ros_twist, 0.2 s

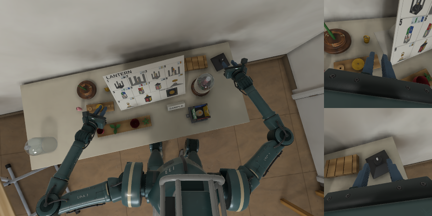R 686 -276 867, 73 17 -66, 22 -98 0, 44. L 389 437 886, 75 -20 -64, -24 -97 2, 19. Base. Camera 288 101 1922, 11 0 -99, 4 -100 0

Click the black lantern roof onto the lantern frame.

right_twist: {linear: {x: 0.030, y: 0.004, z: -0.051}, angular: {x: 0.00, y: -0.04, z: -0.01}}
right_gripper: {position: 0.044}
left_twist: {linear: {x: 0.000, y: 0.000, z: 0.000}, angular: {x: 0.00, y: 0.00, z: 0.00}}
left_gripper: {position: 0.019}
cmd_vel: {linear: {x: 0.000, y: 0.000}, angular: {z: 0.00}}
